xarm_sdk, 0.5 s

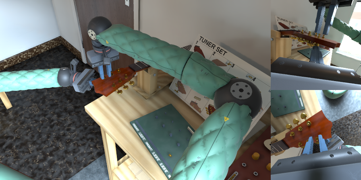R 694 166 1037, -1 0 -100, -83 56 1, 20. L 699 186 973, 6 -98 17, -100 -6 0, 0. Base. Camera 73 -295 1719, 62 33 -71, 46 -89 -1
right.set_servo_cartesian([694.3, 166.0, 1036.7, 179.6, -0.1, -123.7])
right.set_gripper_position(152)
left.set_servo_cartesian([699.0, 186.0, 973.0, 0.0, -80.0, 93.2])
left.set_gripper_position(0)
base.move(0.0, 0.0, 0.0)

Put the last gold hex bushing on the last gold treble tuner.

right.set_servo_cartesian([652.2, 44.1, 1024.6, 180.1, -1.1, -122.7])
left.set_servo_cartesian([698.8, 185.1, 977.1, -0.1, -79.4, 93.4])
